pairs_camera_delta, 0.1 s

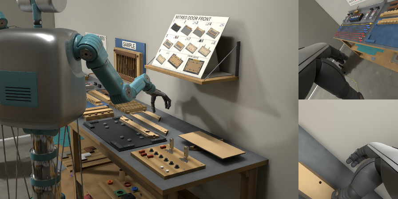R 65 53 2230, 11 95 31, 86 -25 45, 72, tips 15 5 124, 21 91 125, 4 93 125. L -780 -258 2157, 1 97 25, 10 25 -96, 96, tips 15 12 123, 21 -106 124, 4 -106 125. Base. Camera 656, 0 -97 -25

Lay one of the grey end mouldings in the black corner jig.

R: position x=-8 y=+0 z=+4 rotation rx=-1.3 ry=-0.7 rz=+2.9 grip=-9 thumb thumb_x=+0 thumb_y=+4 thumb_z=+0 index index_x=+0 index_y=-4 index_z=+0 middle middle_x=+0 middle_y=-8 middle_z=+0 | L: position x=+0 y=+0 z=+0 | base forward=+0 left=+0 turn_left=+0.0
